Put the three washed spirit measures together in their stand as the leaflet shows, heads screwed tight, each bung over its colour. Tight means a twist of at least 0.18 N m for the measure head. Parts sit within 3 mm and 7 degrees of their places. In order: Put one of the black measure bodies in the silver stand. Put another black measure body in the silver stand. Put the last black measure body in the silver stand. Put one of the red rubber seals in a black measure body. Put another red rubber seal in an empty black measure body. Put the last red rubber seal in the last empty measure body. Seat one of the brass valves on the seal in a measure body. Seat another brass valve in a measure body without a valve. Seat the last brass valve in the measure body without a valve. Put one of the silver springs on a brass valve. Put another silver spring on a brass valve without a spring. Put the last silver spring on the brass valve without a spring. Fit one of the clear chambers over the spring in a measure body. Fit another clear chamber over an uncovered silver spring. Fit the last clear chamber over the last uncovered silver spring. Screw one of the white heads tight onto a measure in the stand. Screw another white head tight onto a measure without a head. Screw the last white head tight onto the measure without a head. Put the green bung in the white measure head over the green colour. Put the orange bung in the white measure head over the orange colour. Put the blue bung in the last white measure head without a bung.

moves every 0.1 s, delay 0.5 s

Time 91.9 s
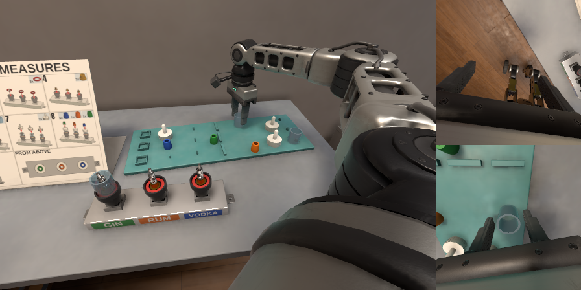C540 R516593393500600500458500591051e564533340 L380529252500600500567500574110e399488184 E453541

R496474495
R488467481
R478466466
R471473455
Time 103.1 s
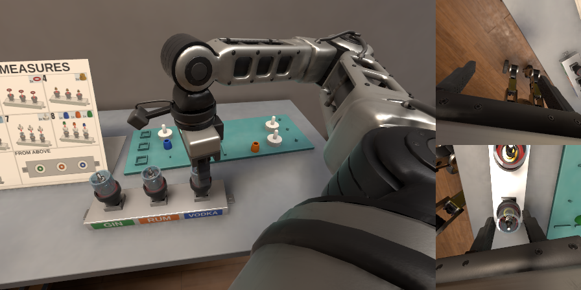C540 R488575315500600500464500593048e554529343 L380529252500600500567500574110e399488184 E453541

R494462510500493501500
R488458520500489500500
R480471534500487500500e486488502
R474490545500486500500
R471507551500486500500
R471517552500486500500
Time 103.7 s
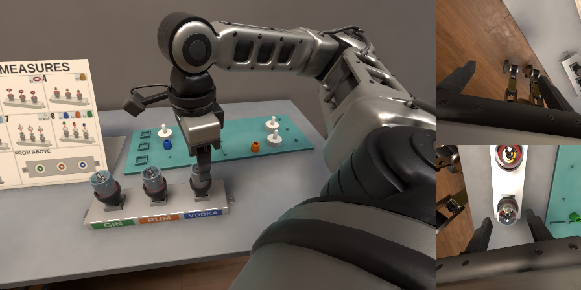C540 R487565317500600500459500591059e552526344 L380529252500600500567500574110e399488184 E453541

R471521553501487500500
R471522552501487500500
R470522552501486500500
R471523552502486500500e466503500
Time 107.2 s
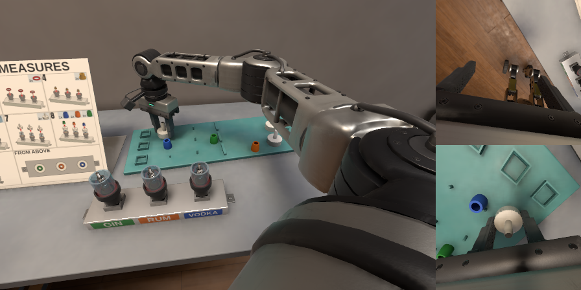C540 R454589373500600500408500539044e520535345 L380529252500600500567500574110e399488184 E453541

R489477443499456499500
R488478442499456500500
R488478442499456500500
R489477443500456500500e477483492
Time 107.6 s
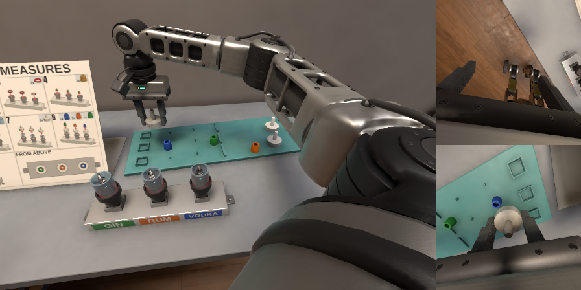C540 R451574358500600501401500485044e521528345 L380529252500600500567500574110e399488184 E453541

R490484447500457500500e479480491
R491496455499457500500e481490492
R493509468499462500500e486501495
R497518484499473500500e493510499
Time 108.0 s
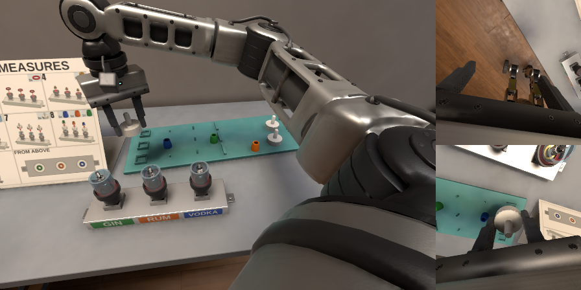C540 R446563333500600500433500426044e514524343 L380528252500600500567500574110e399487184 E453541

R499518494500485500500
R500509499500494500500
hold
R500500500
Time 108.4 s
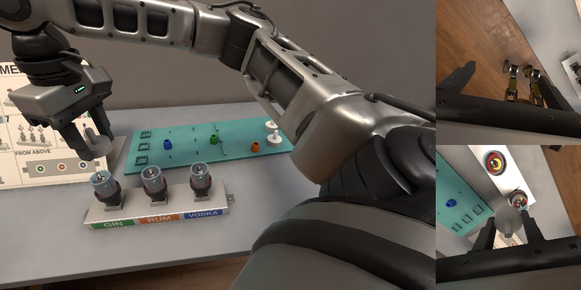C540 R442559312500600500492500400044e506519340 L380529252500600500567500574110e399488184 E453541

hold
R500502500
R499504500
R499507500
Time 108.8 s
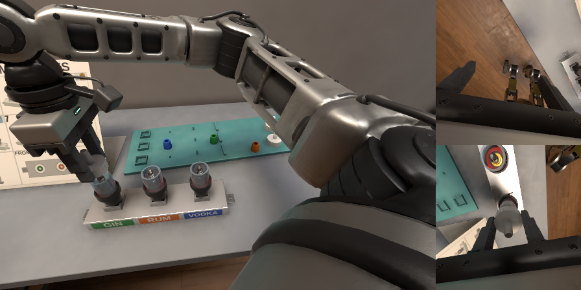C540 R442564309500600500513500401044e505522340 L380529252500600500567500574110e399488184 E453541

R499509500
R500509500
R500508500
R500506500500513500500
R500503500500537500500
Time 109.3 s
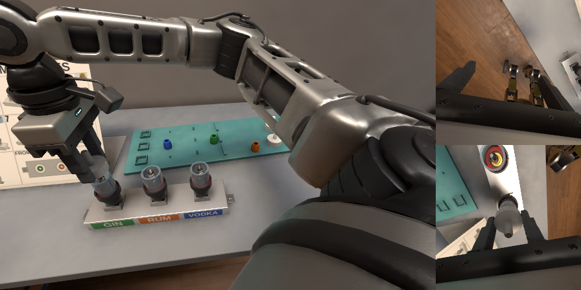C540 R442566309500600500512500401044e505523340 L380529252500600500567500574110e399488184 E453541

R500501500500554500500e501496500
R500501500500558500500
R500501500500559500500
R500501500500559500500e502494500
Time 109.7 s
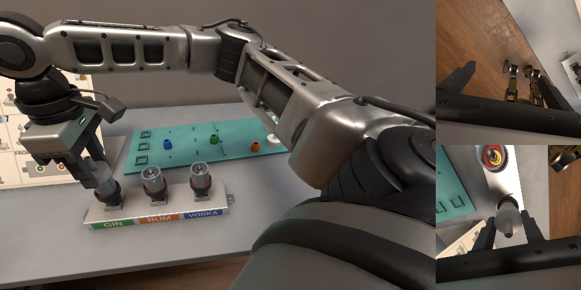C540 R441570309500600500504500400044e505525340 L380529252500600500567500574110e399488184 E453541

R500501500500559500500
R500501500500559500500
R500501500500559500500
R499501500499558500500e500494499
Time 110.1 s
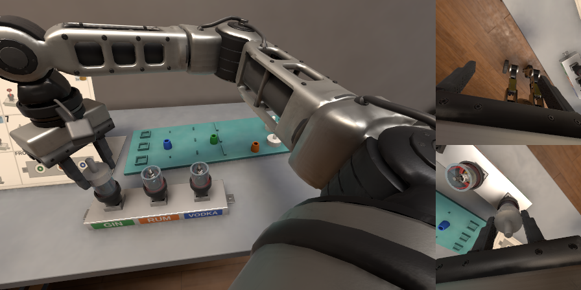C540 R441570309500600500436500423044e506524340 L380529252500600500567500574110e399488184 E453541

R499501500499558500500
R500501500500559500500
R500501500500559500500
R500501500500559500500e501493499
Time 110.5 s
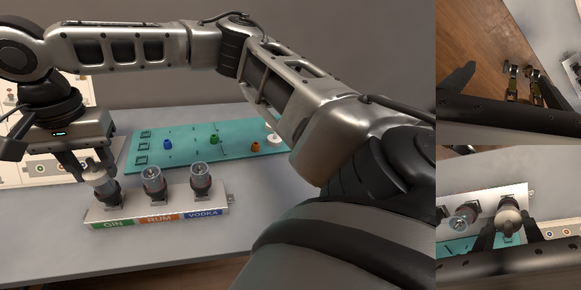C540 R441570309500600500400500502044e506522340 L380529252500600500567500574110e399488184 E453541

R500501500500559500500
R500501500500559500500
R500501500500559500500
R500501500500559500500e501493499
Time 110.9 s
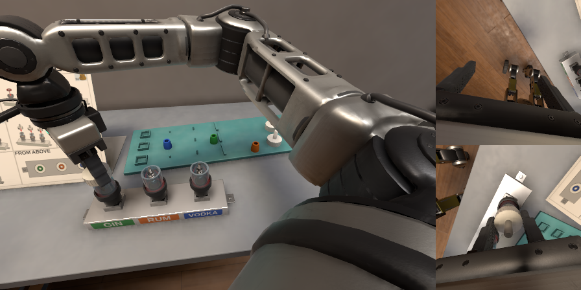C540 R441570309500600500439500579044e506520340 L380529252500600500567500574110e399488184 E453541

R500501500500559500500
R500501500500559500500
R500501500500559500500e502493499
R500501500500558500500
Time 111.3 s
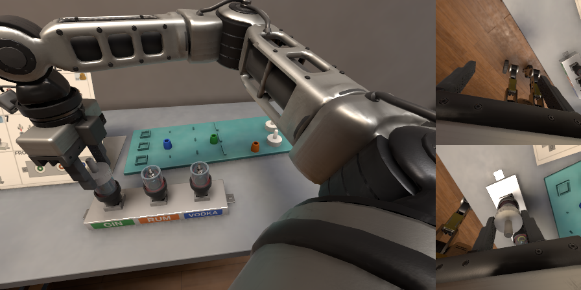C540 R441570309500600500535500594044e506517339 L380529252500600500567500574110e399488184 E453541

R500501500500558500500
R500501500500559500500e501492498
R500501500500546500500
R500501500500522500500
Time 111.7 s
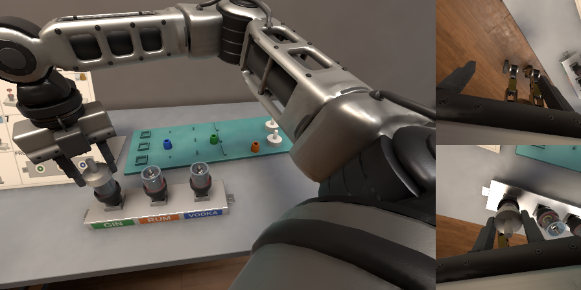C540 R441570309500600500591500541044e507514339 L380529252500600500567500574110e399488184 E453541

hold
hold
R500500500500500500500
hold
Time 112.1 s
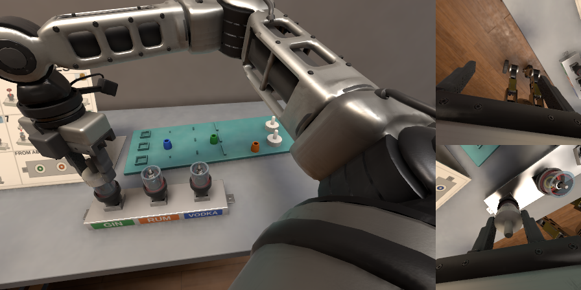C540 R441570309500600500590500457044e507511338 L380529252500600500567500574110e399488184 E453541

hold
hold
R500501500500474500516
R501501500500449500500
R501501500500442500500e500507502
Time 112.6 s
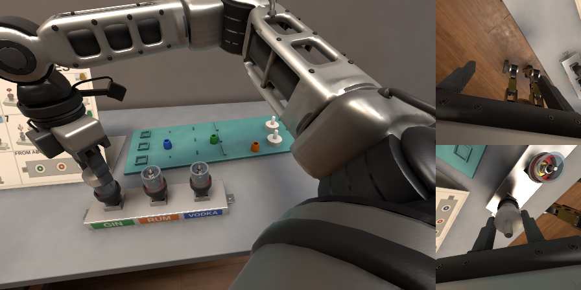C540 R441570309500600500585500447044e507511338 L380529252500600500567500574110e399488184 E453541

R500500500500442500500
R500500499500441500500
R499500500500441500500e500504501
R500500500500441500500
R500500500500441500500
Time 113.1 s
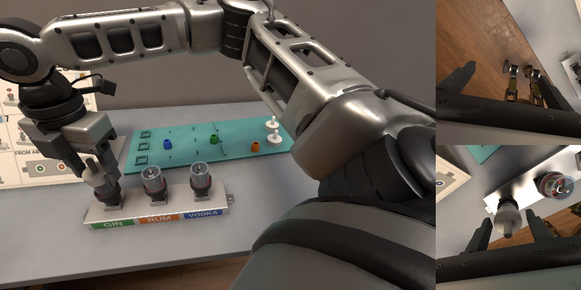C540 R442570309500600500599500516060e507514339 L380529252500600500567500574110e399488184 E453541

R500500500500441500500
R500500500500442500500e500504501
R500500500500442500500
R500500500500441500500
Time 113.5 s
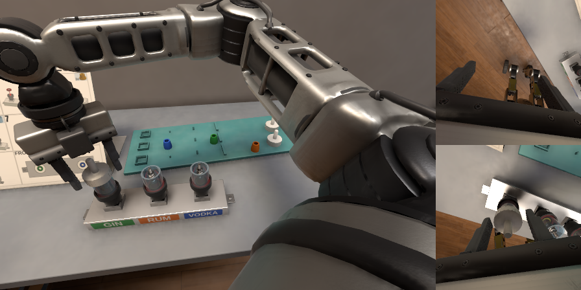C540 R441570309500600500559500581060e507516339 L380529252500600500567500574110e399488184 E453541

R500500500500441500500e501503501
R500500500500441500500
R500500500500441500500
R500501500500441501500
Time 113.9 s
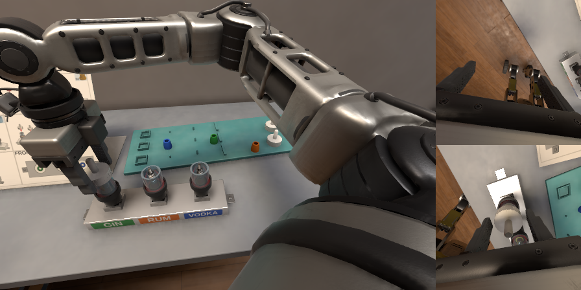C540 R442570309500600500474500596060e506519340 L380529252500600500567500574110e399488184 E453541

R500501500500441501500e499503500
R500500500501441500500
R500499500501442500500
R500500500500442500500
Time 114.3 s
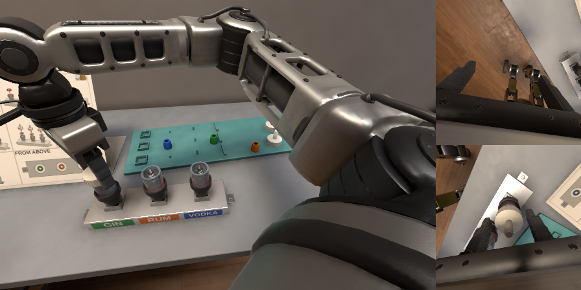C540 R441570309500600500404500529060e506521340 L380529252500600500567500574110e399488184 E453541

R500500500500441500500e500501500
R500500500500441500500
R500500500500441500500
R500500500500445500479
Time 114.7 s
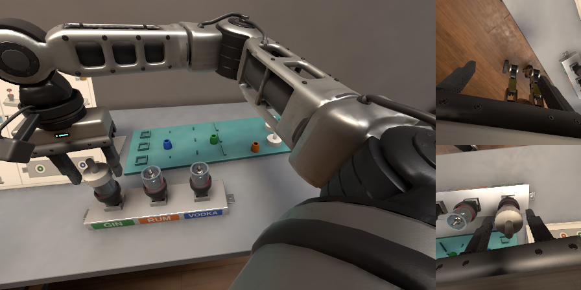C540 R442570309500600500418500443060e506523340 L380529252500600500567500574110e399488184 E453541

R500500500500466500500
R500500500500493500500
R500500500500524500500e501496500
R500501500500547500500
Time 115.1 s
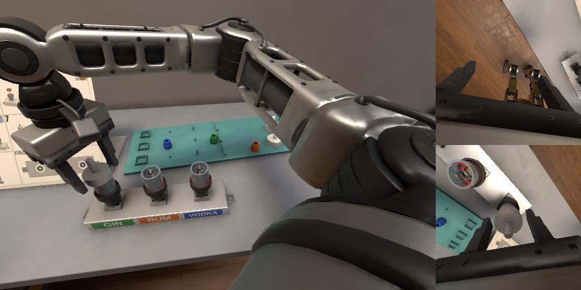C540 R442570309500600500482500402060e506525340 L380529252500600500567500574110e399488184 E453541

R500501500500557500500
R500501500500559500500e501496500
R500501500500559500500
R500501500500559500500
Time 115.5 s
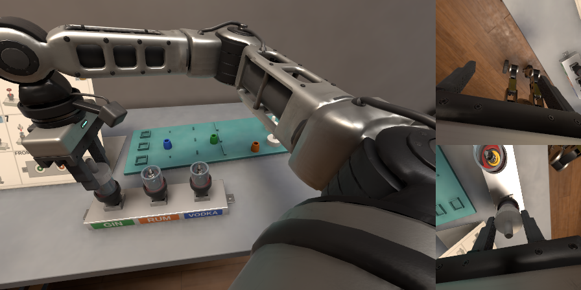C540 R442570309500600500496500400044e506525340 L380529252500600500567500574110e399488184 E453541

R500500500500559500500e500493499
R500500500500559500500
R500501500500559500500
R500501501499559500500
